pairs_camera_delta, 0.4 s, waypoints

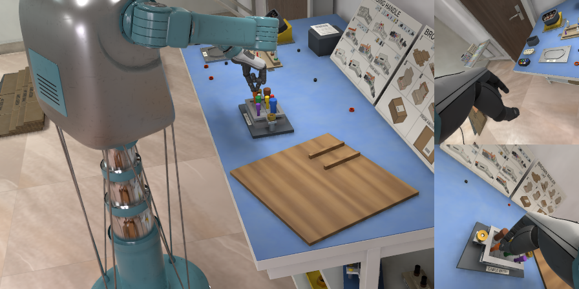R 123 -184 1901, 8 85 52, 98 2 -19, 0, tips 13 41 125, 17 52 126, 6 44 70. L -341 -503 2204, 8 85 52, -35 52 -78, 26, tips 15 -18 124, 15 -75 125, 7 -43 74. Base. Camera 949, -8 -85 -52

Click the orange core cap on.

R: position x=+0 y=+13 z=+6 rotation rx=+0.0 ry=+0.4 rz=+0.5 thumb thumb_x=+2 thumb_y=+8 thumb_z=-2 index index_x=+1 index_y=-8 index_z=-2 middle middle_x=+0 middle_y=+0 middle_z=-2 | L: position x=+0 y=+0 z=+1 | base forward=+0 left=+0 turn_left=+0.0
